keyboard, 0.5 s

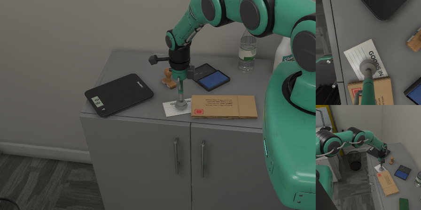R 21 894 1024, 0 100 0, 18 0 98, 40. Camera 903, -5 65 75, 100 7 0

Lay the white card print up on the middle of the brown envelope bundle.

> f13 s1 x40
